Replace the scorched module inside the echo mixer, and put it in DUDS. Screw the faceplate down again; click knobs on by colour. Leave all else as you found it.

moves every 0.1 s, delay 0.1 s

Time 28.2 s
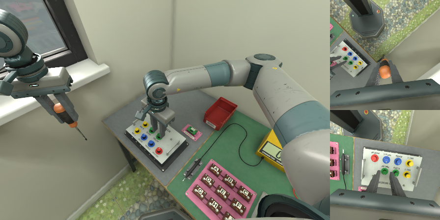C549 R494638334500600500427500569034e578569348 L422596320500600500402500478029e352537275 E488549

R502506499
R502512499
R502518499
R502519500
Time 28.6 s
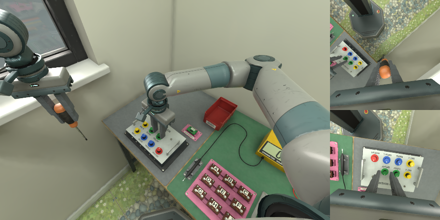C549 R494641334500600500427500569034e578571348 L422596320500600500402500478029e352537275 E488549

R501514500
R501507499
hold
hold
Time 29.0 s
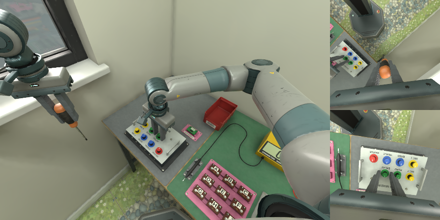C549 R494645334500600500427500569034e578573347 L422596320500600500402500478029e352537275 E488549

hold
R501499499500500500466
hold
hold
hold
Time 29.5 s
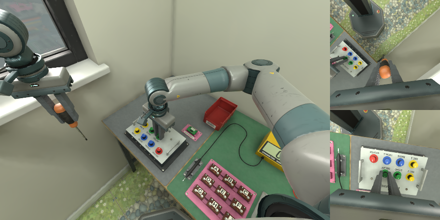C549 R494645334500600500427500569018e578573347 L422596320500600500403500478029e352537275 E488549

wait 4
R501492499
R501484499
R501471499
R502463501
R508469508
R515479517
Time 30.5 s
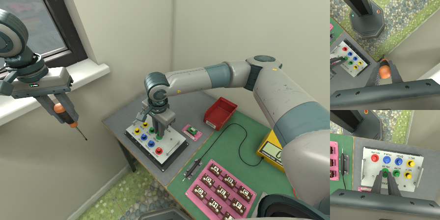C549 R494637334500600500427499569018e579567348 L422596320500600500402500478029e352537275 E488549

R526491529
R535500540
R542506547
R544509550501500500500
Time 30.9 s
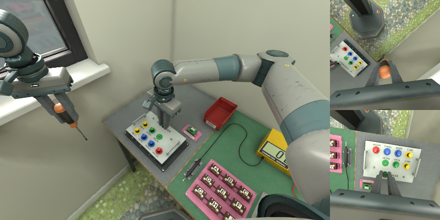C549 R502634344500600500427500569018e589565346 L422596320500600500403500478029e352537275 E488549

R542513547
R536519542
R526532530
R516542518e505518495
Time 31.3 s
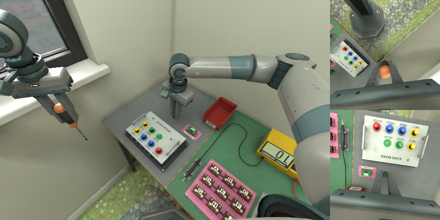C549 R515639359500600500427500569018e599567342 L422596320500600500403500478029e351537275 E488549

R508543508
R504537503
R501527500
R501520499
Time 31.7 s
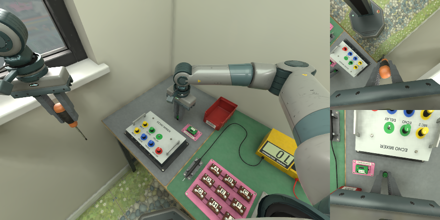C549 R518652362500600500427500569018e599573341 L422596320500600500403500478029e351537274 E488549

R500512499
hold
L501499499
hold
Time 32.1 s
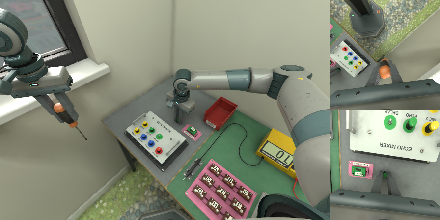C549 R518656362500600500427500569018e599574340 L422596320500600500402500478029e351537275 E488549

hold
R500499499500500500516
hold
hold
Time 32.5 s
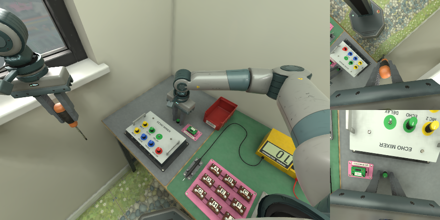C549 R518656362500600500427500569034e599574341 L423596320500600500403500478029e352537275 E488549

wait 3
R501495499
R501487499
R500473499
R499457498
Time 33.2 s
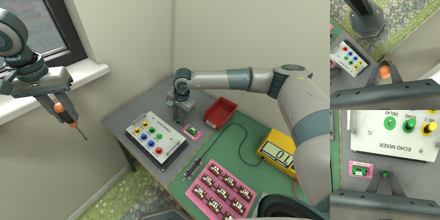C549 R518653362500600501427500569034e599573341 L423596320500600500402500478029e352537275 E488549

R493452494
R482456488
R468470478
R454483470
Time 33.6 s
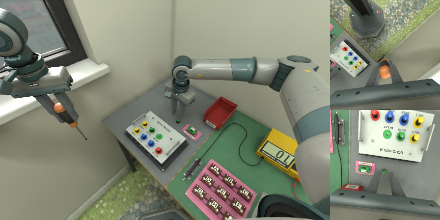C549 R513639360500600501427499569034e596566343 L423596320500600500403500478029e351537275 E488549

R444492464e448501516
R440496461e442503515
R443502463e443505512
R452508468
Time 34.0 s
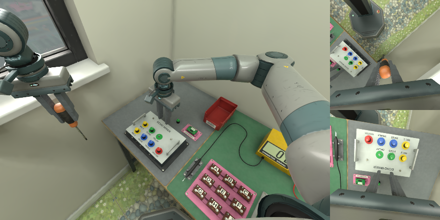C549 R495638348500600501427500569034e580567348 L423596320500600500403500478029e352537275 E488549

R465516477
R480520486
R491519493
R498512497
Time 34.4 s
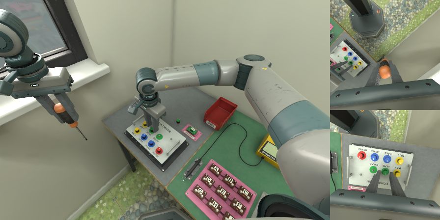C549 R486643342500600500427500569034e570571349 L423596320500600500402500478029e352537275 E488549

hold
hold
hold
R501499499500500500466
hold
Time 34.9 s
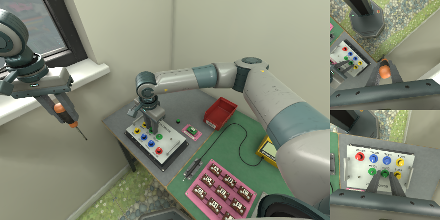C549 R485645342500600500427500569034e570572348 L423596320500600500402500478029e352537275 E488549

hold
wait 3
R501495499
R501489499
R501478500
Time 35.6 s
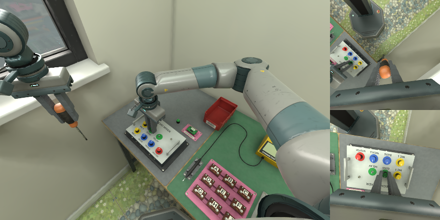C549 R485644342500600500427500569018e570572348 L423596320500600500403500478029e352537274 E488549

R501466500
R505466504
R512474511
R521485522
